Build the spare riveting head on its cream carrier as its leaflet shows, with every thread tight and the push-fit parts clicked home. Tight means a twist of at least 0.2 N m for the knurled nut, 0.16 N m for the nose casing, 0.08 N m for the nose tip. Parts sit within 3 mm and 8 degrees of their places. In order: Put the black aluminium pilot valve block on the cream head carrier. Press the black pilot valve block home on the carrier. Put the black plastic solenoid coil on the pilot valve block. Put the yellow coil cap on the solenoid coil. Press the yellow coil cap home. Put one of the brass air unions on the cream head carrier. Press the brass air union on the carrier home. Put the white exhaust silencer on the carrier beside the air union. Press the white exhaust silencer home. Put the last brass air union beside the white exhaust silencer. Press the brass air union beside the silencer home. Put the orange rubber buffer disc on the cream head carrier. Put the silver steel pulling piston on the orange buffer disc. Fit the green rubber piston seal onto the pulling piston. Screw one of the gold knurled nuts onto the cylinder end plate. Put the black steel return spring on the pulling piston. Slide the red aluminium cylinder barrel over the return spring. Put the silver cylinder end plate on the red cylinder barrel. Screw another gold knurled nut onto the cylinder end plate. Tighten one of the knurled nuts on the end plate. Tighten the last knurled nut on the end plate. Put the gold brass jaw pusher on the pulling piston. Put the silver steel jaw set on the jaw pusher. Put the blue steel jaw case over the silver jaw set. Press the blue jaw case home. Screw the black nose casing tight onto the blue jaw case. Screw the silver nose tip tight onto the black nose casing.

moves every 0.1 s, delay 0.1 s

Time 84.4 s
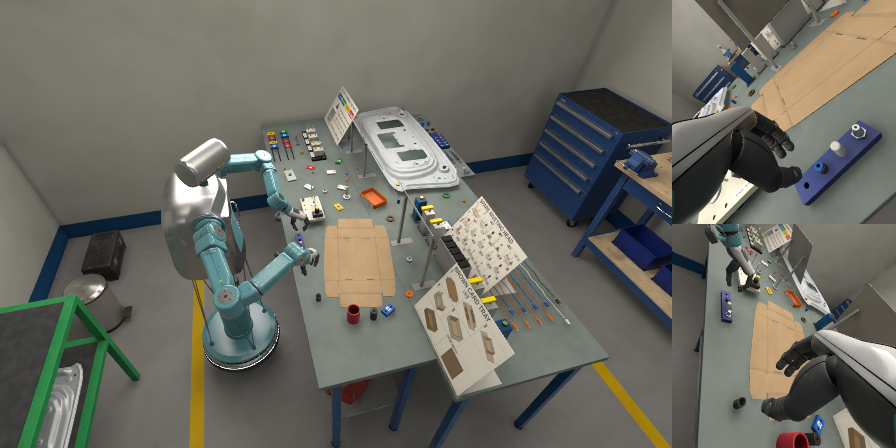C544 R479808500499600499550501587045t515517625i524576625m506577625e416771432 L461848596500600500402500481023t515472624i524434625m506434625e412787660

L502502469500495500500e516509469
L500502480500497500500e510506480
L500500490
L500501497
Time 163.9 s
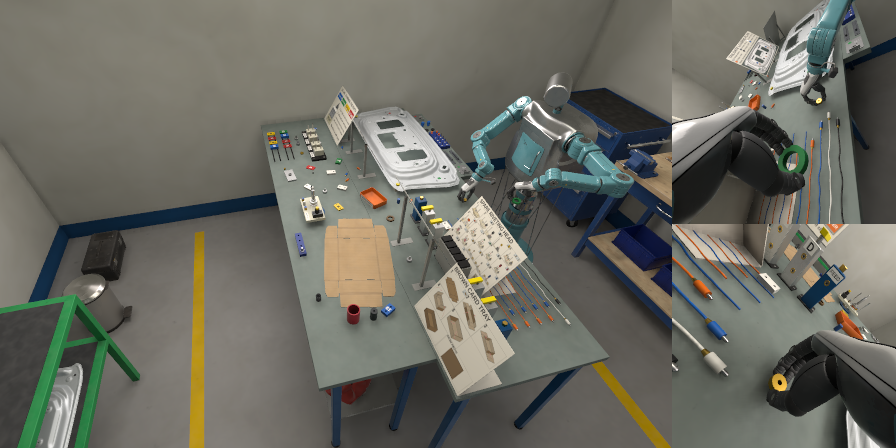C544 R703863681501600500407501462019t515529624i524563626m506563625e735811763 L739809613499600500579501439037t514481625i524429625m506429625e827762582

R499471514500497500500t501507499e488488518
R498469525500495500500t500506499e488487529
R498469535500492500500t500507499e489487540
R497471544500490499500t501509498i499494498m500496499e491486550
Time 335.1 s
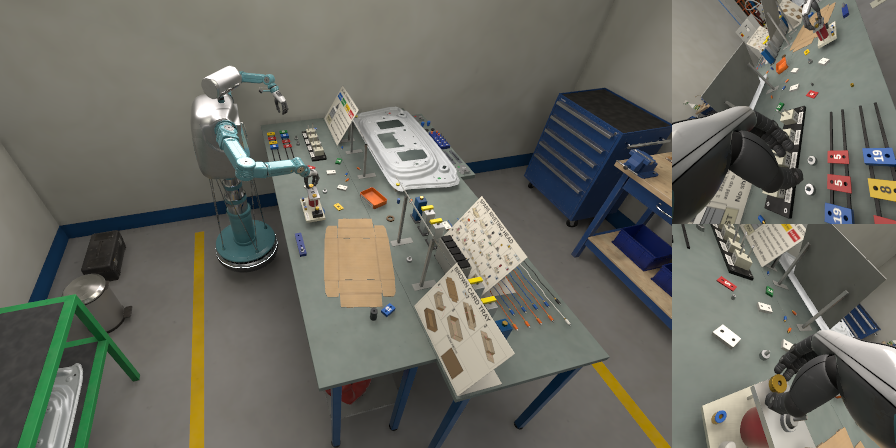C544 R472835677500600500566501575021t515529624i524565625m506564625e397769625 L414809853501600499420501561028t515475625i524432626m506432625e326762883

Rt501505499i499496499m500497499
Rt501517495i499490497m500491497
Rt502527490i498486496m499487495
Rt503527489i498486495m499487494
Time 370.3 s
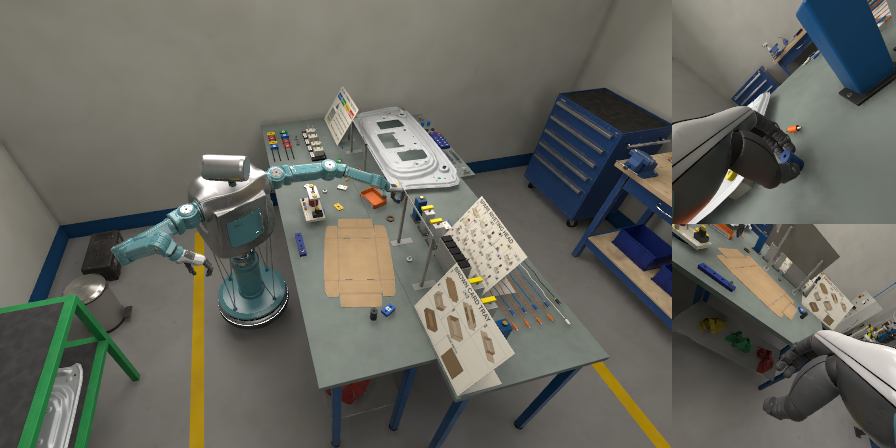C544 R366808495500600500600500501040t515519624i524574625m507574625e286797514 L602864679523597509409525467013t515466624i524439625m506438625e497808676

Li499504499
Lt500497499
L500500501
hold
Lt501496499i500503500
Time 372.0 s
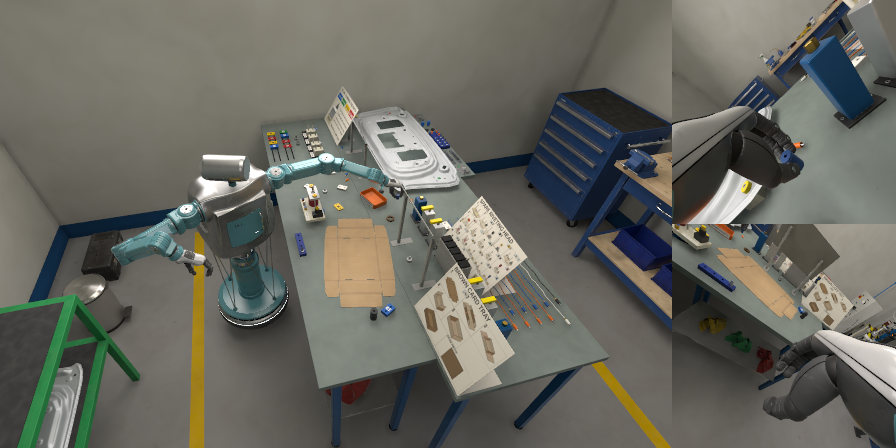C544 R366808495500600500600500501040t515519624i524574625m507574625e286797514 L596847667524597506406525477013t515467624i524439626m506438625e493802687

L472482456499517501500t501493498i499505498
L469484457499518501500m500502499
L467486458500519501500
L466487458500521501500
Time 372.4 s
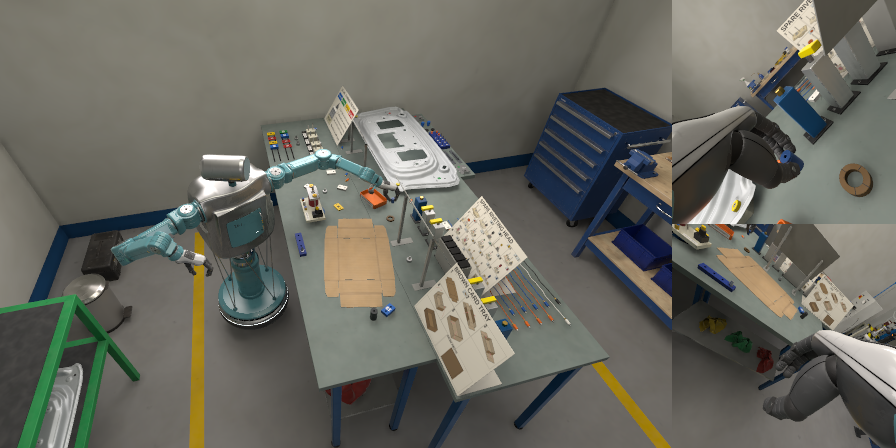C544 R366808495500600500600500501040t515519624i524574625m507574625e286797514 L584840649525597500403525500012t515467624i524440625m506439624e489799693

L465488458500522501500
L464488458499522501500
L464488458499521501500
L465488458499521501500
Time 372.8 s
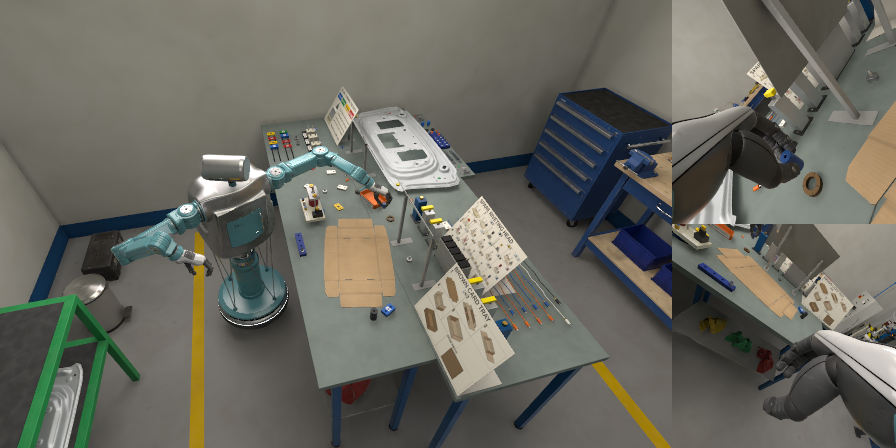C544 R366808495500600500600500501040t515519624i524574625m507574625e286797514 L569834631524597493408525529012t515467624i524440625m506439624e486798696

L465488458500522501500
L464487460500522500500
L462487464499523500500e502502499
L459486471499525501500e499502502
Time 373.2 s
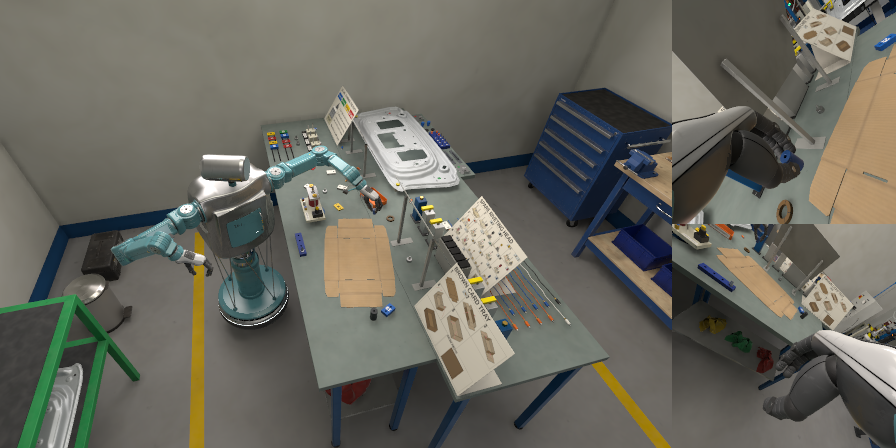C544 R366808495500600500600500501040t515519624i524574625m507574625e286797514 L554829614521597486421525556012t515467624i524440625m506439624e486798696

L456484478500527501500e496501505
L452483486500529501500
L449483491499530501500
L449482493499531501500
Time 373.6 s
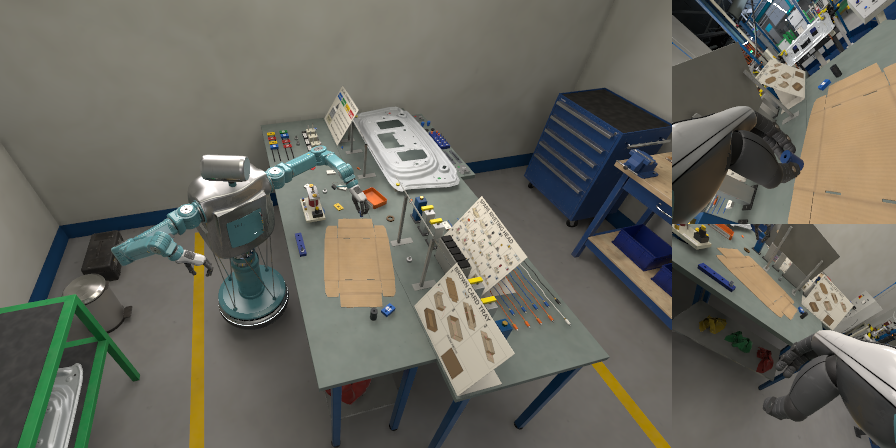C544 R366808495500600500600500501040t515519624i524574625m507574625e286797514 L535823606514597480449525582012t515467624i524440625m506439624e483797699

L449482494500531501500
L448481493500532501500
L449482493500531502500
L455483494500528502500
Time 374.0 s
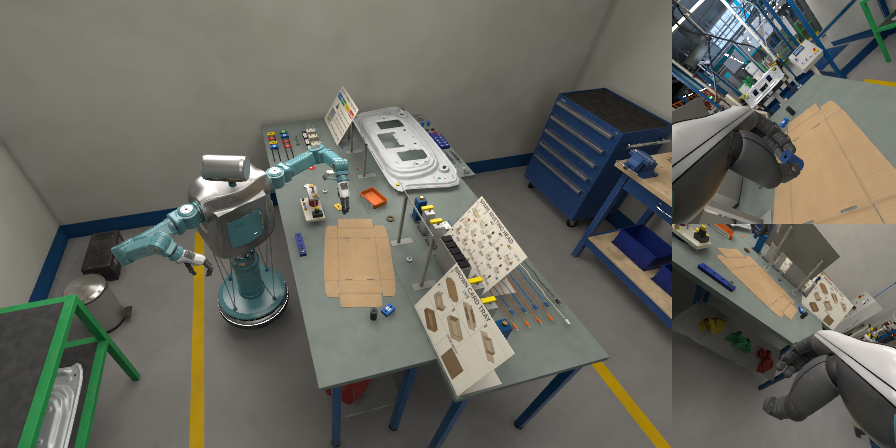C544 R366808495500600500600500501040t515519624i524574625m507574625e286797514 L512815603503597476489524596012t515467624i524440625m506439624e483797699

L462486495500524501500
L472490496500517501500
L482494497500511501500
L492497499t500494499i499503499
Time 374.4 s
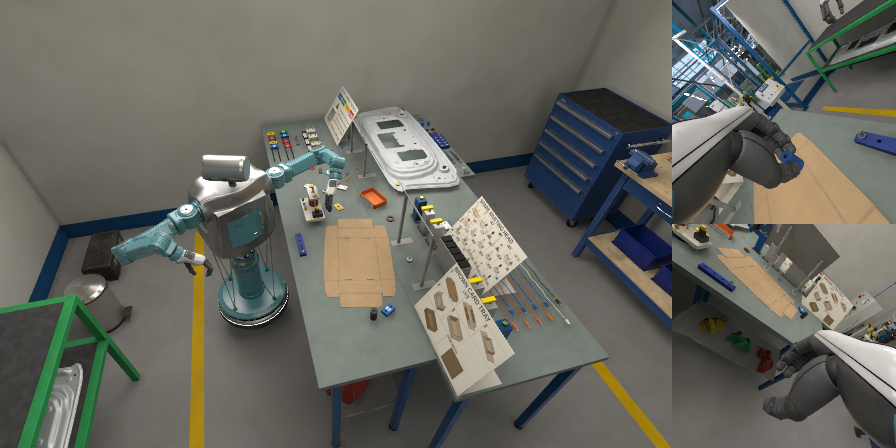C544 R366808495500600500600500501040t515519624i524574625m507574625e286797514 L498810601496597476518524595012t515467624i524440625m506439624e486797697

L497499500500502501500t500496499m500501500
L500499500
hold
hold
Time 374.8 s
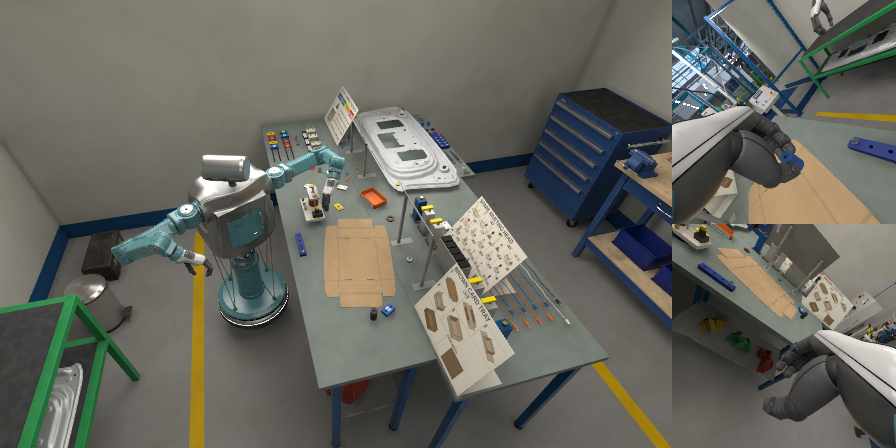C544 R366808495500600500600500501040t515519624i524574625m507574625e286797514 L496809601494597476521524595013t515467624i523440625m506439625e486797696

L500501500
R500501500e498497502 Le499499501
Re497494503 Le499496502
Re496492504 L500500500e498493503
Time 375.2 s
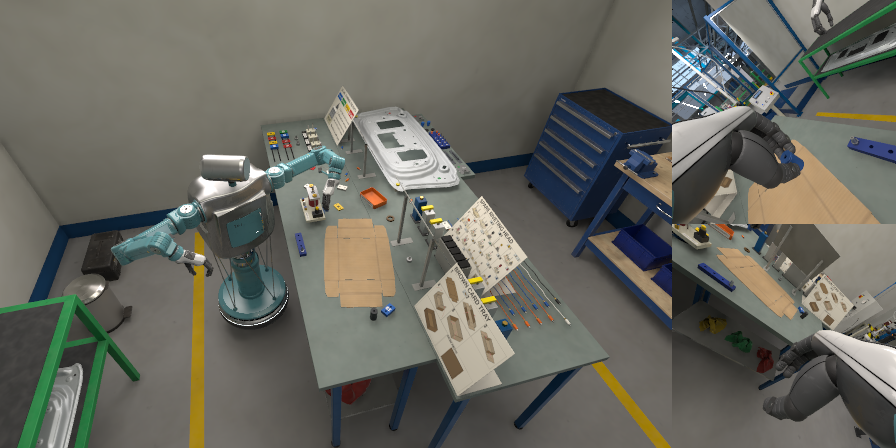C544 R367809495500600500600500501040t515519624i524574625m507574625e286796514 L496809601494597476521524595013t515467624i523440625m506439625e486797696

Re496491504 Le497490504
Re495489505 Le497487504
Re494486506 Le496485504
R500501500e494485506 L500501500e496484505
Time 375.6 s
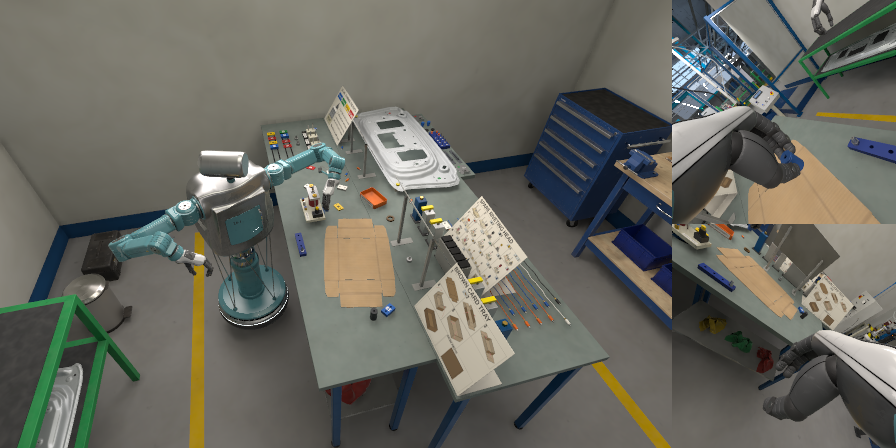C544 R367809495500600500600500501040t515519624i524574625m507574625e284792516 L496809601494597476521524595013t515467624i523440625m506439625e484791698

Re495485506 Le497485504
Re495485505 Le497485504
Re495485505 Le497484503
Re496486505 Le498484503
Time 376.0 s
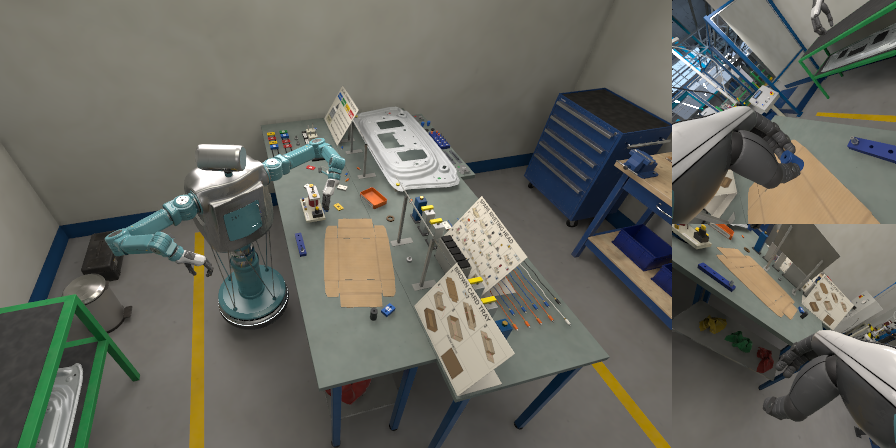C544 R367809495500600500600500501040t515519624i524574625m507574625e282785519 L496810601494597476521524595013t515467624i523440625m506439625e483785700

Re496486504 Le498485503
Re497486504 Le498486502
Re497486504 Le498486502
Re497486504 Le499486502
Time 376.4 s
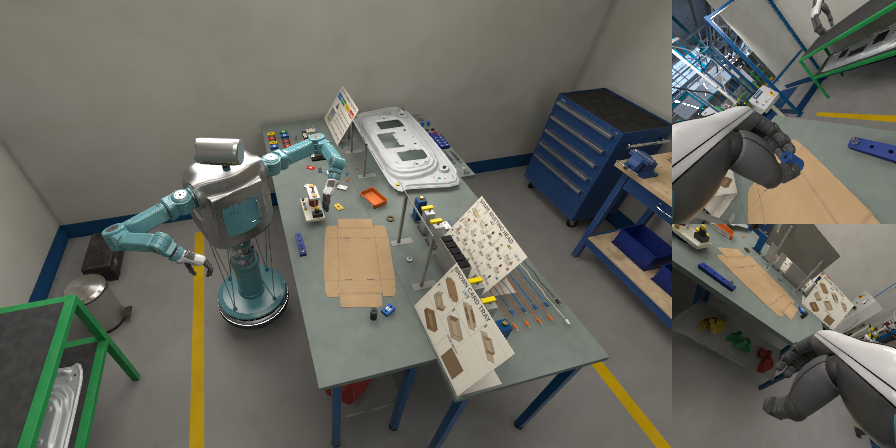C544 R367809495500600500600500501040t515519624i524574625m507574625e280780520 L496810601494597476521524595013t515467624i523440625m506439625e482779701

Re497486503 Le499485502
Re498486503 Le499485501
R500500500e498487503 Le499485501
Re498487503 L500499500e499485501
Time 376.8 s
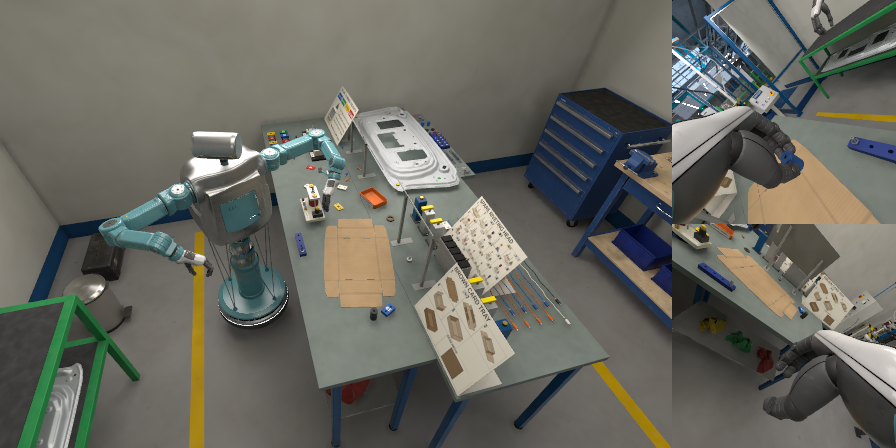C544 R367809495500600500600500501040t515519624i524574625m507574625e279774522 L496810601494597476521524595013t515467624i523440625m506439625e482772701

R500499500e498486503 Le499485501
Re499485502 Le500485501
Re499486502 Le500485500
Re499486502 Le500485500
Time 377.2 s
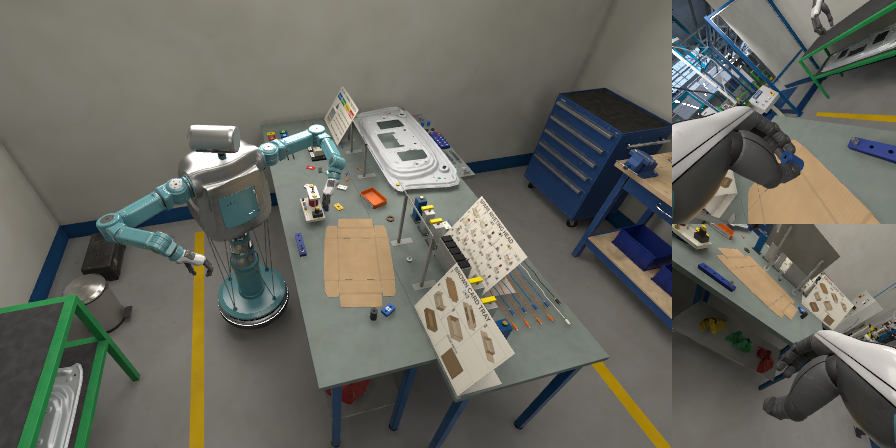C544 R366809495500600500600500501040t515519624i524574625m507574625e279768522 L497810601494597476521524595013t515467624i523440625m506439625e482766701

R500499500e499488502 Le500487500
Re500492501 L500499500i500502500e500491500
Le500495500
L500499500
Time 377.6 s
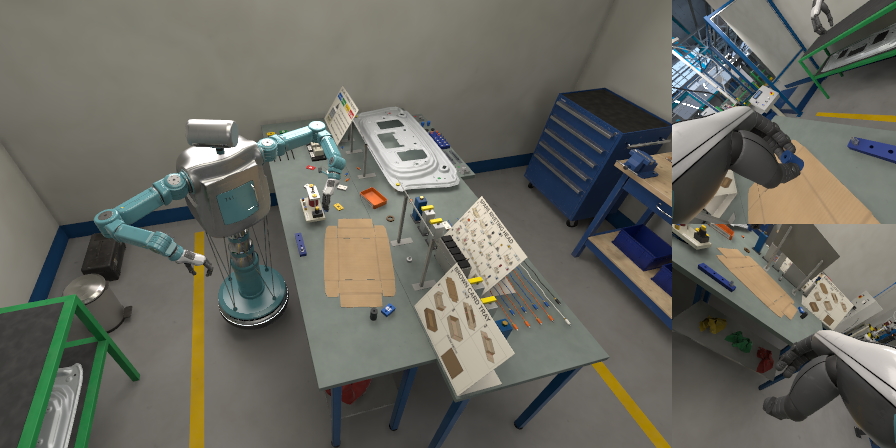C544 R366809495500600500600500501040t515519624i524574625m507574625e279764523 L496810601494597476521524595013t515467624i524439626m507439625e482762701

hold
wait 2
B500500501
B502497504
B505491509
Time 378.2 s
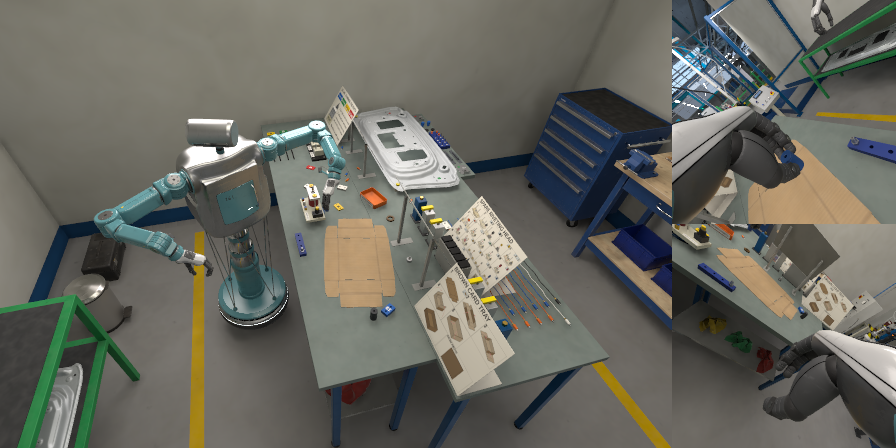C544 R367808494500600500600500501040t515519624i524574625m507574625e279764522 L496809601494597476521524595013t515467624i524439626m507439625e482762701

B509486514
B513481520
B516476526
B519471531
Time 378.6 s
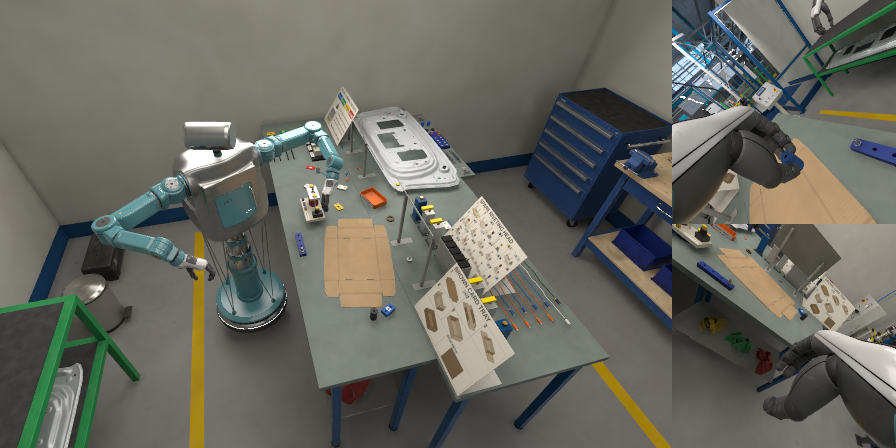C544 R372808486500600500600500507040t515519624i524574625m507574625e282764508 L495809600495597476515525596013t515467624i524439626m507439625e474762698

B522467535
B525462540
B528458545
B531455549
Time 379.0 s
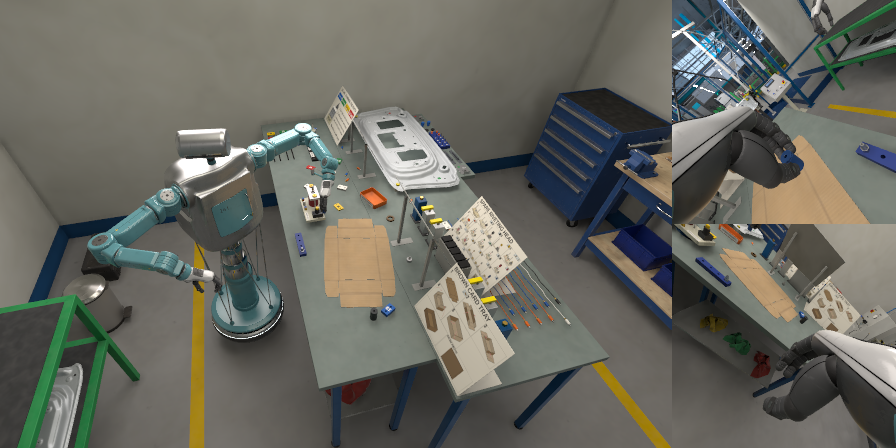C544 R384808468500600500598500519040t515519624i524574625m507574625e292764480 L492809597498597475503525597013t515467624i524439626m507439625e459762692

B533453552
B535450555
B537447557
B539444560
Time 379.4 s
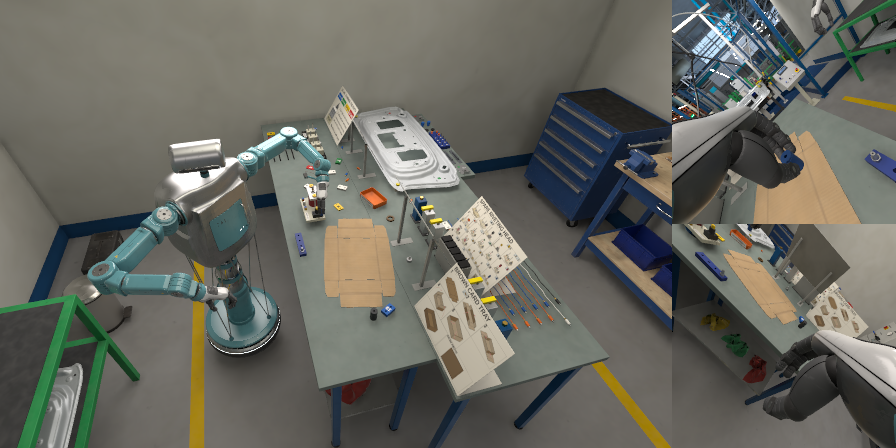C544 R403808448500600500594500535040t515519624i524574625m507574625e311764443 L489809592503597476487525596013t515467624i524439626m507439625e441762681

B540443562
B541442564
B542442564
B542441564
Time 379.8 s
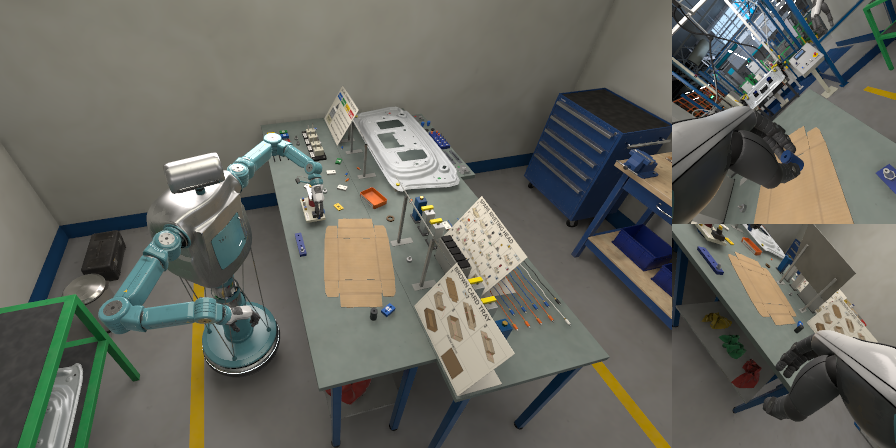C544 R430808427500600500585500553040t515519624i524574625m507574625e341764406 L486809586507597477469525592013t515467624i524439626m507439625e422762664

B542441564
B542442564
B541443563
B539444561
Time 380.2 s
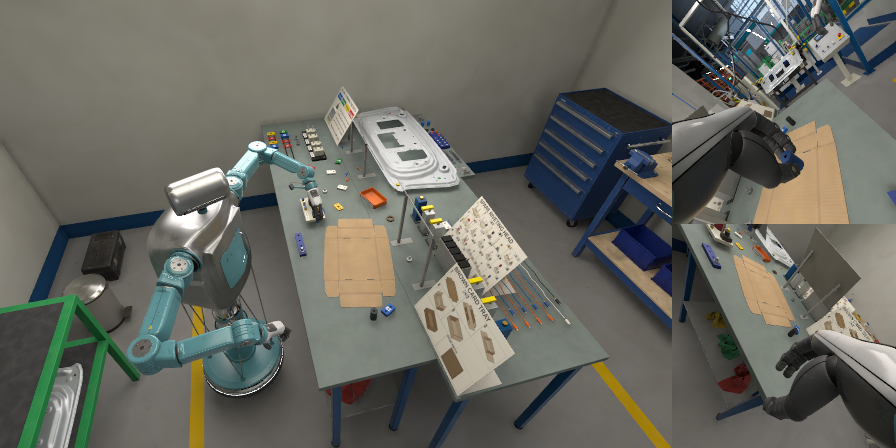C544 R461808413500600500573500568040t515519624i524574625m507574625e377764374 L485809579512597479451524584013t515467624i524439626m507439625e407762643

B538446559
B536448557
B534451554
B532454550
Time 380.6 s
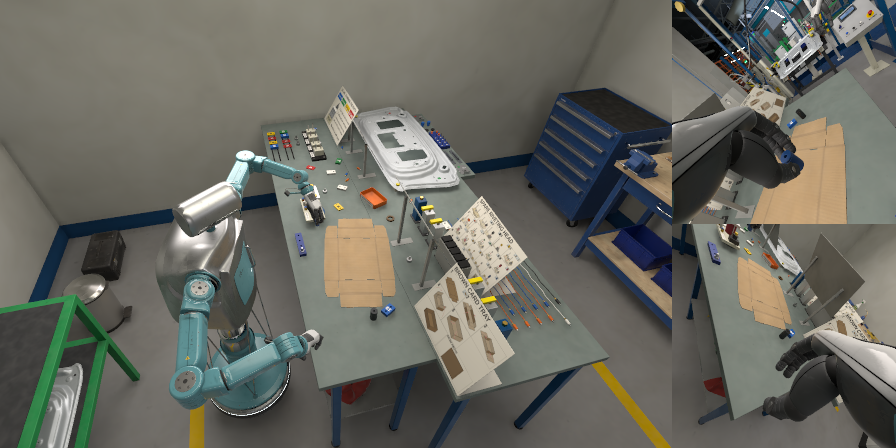C544 R490808405500600500560500580040t515519624i524574625m507574625e414764353 L484809573515597481437524574013t515467624i524439626m507439625e396762622

B529457546
B526461542
B524465538
Li500504499 B521469533
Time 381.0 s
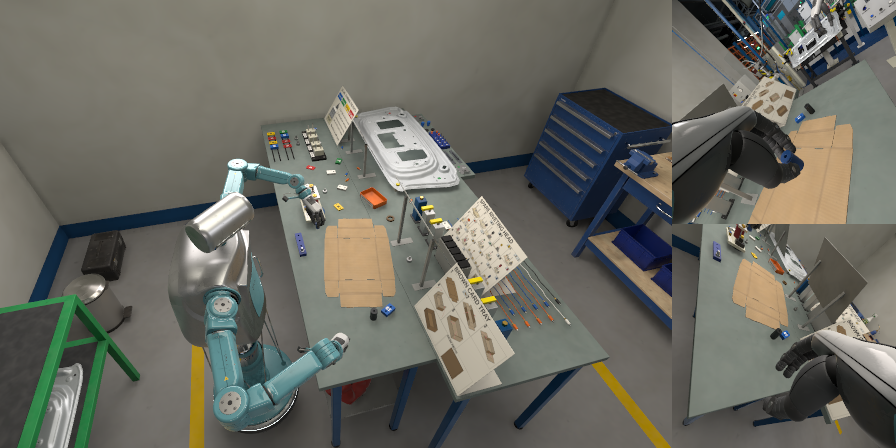C544 R513808403500600500549500587040t515519624i524574625m507574625e445764341 L485809569518597483428524565013t515467624i524439626m507439625e391762606

B517474528
B514479523
B510484517
B507489511
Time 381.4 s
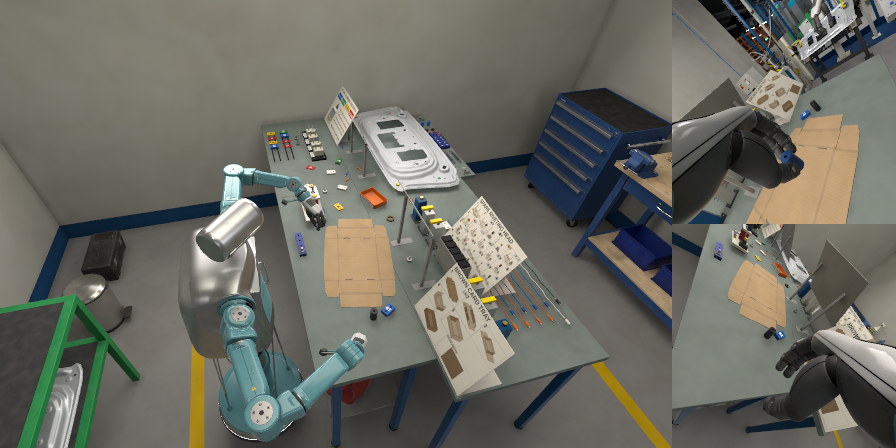C544 R525808403500600500543500590040t515519624i524574625m507574625e462764336 L486809566519597484424524560013t515467624i525440626m507439625e389762597

B504494506
hold
hold
hold
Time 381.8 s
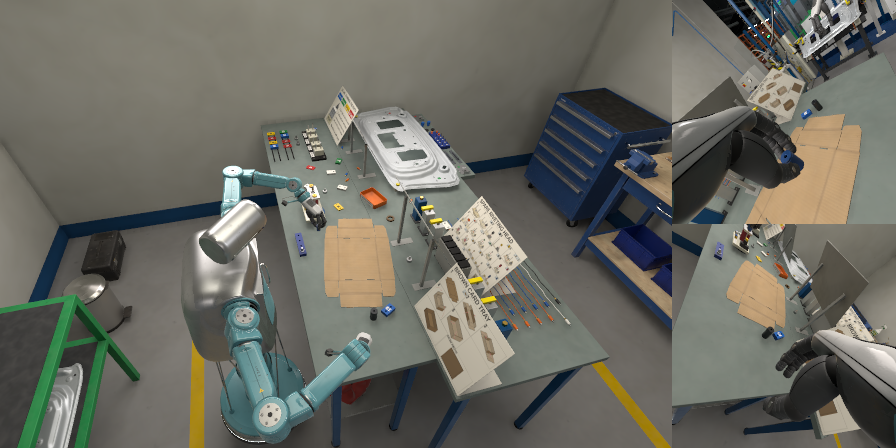C544 R527808403500600500542500591040t515519624i524574625m507574625e464764335 L486809566519597485423524559013t515467624i525440626m507439625e389762595

hold
hold
hold
hold
L499500506500497500500
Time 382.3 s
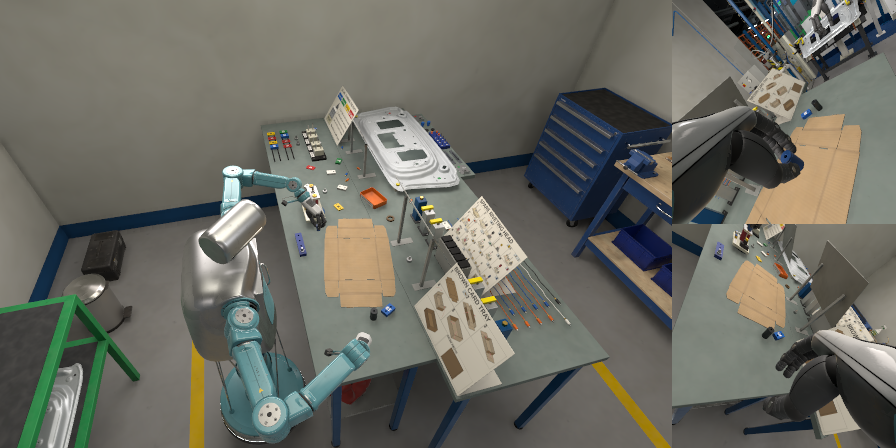C544 R527808403500600500542500591040t515519624i524574625m507574625e464764335 L486809566519597485423524559013t515467624i525440626m507439625e389762595

L498501514500493500500
L497501527500487501500
L495501537501482501500
L494501547501477501500
